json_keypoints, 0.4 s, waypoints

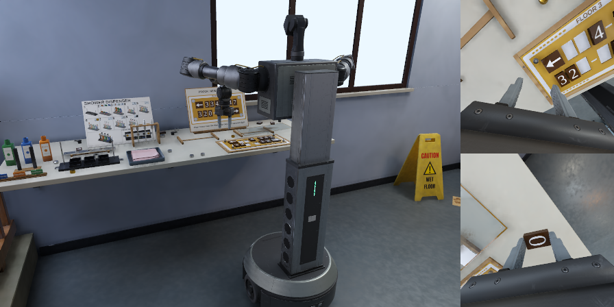R 491 -398 113, 0 0 -100, -47 -88 0, 47. L 441 240 122, 0 0 -100, -75 -67 0, 57. Base. Camera -1374 947 646, 87 -36 -34, -38 -92 -1
{"right": {"points": [490.4, -398.2, 232.8, 506.7, -368.5, 113.0, 475.3, -427.3, 112.6]}, "left": {"points": [441.5, 239.8, 242.2, 412.6, 214.3, 122.2, 469.8, 265.3, 122.1]}, "base": [0.0, 0.0, 0.000]}

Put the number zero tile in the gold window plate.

{"right": {"points": [491.5, -398.0, 242.6, 504.9, -373.1, 122.6, 477.6, -422.8, 122.6]}, "left": {"points": [440.8, 240.1, 242.0, 411.9, 214.7, 122.0, 469.1, 265.7, 121.9]}}
